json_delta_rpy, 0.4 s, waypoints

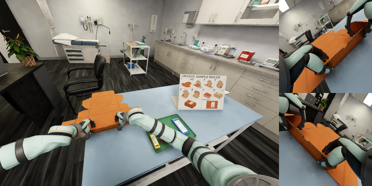R 547 -81 59, 10 26 -96, 97 17 15, 26, tips 13 20 104, 18 58 106, 4 59 106. L 553 64 58, 8 -27 -96, -96 23 -15, 26, tips 13 -20 105, 18 -58 106, 3 -59 106. Base. Head -23 26. Camera 171 -35 562, 73 -35 -58, -38 -92 7

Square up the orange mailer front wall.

{"right": {"position": {"x": 0.0, "y": 0.1, "z": -0.3}, "grip": 0.13, "thumb": {"thumb_x": 0.1, "thumb_y": 6.9, "thumb_z": 0.0}, "index": {"index_x": 0.0, "index_y": -9.6, "index_z": 0.0}, "middle": {"middle_x": 0.0, "middle_y": -9.4, "middle_z": 0.0}}, "left": {"position": {"x": 0.2, "y": -0.1, "z": -0.3}, "grip": 0.13, "thumb": {"thumb_x": 0.0, "thumb_y": -6.1, "thumb_z": 0.0}, "index": {"index_x": 0.0, "index_y": 9.8, "index_z": 0.0}, "middle": {"middle_x": 0.0, "middle_y": 9.8, "middle_z": 0.0}}, "base": {"forward": 0.2, "left": 0.0, "turn_left": 0.0}, "head": {"pan": 0.1, "tilt": 0.0}}
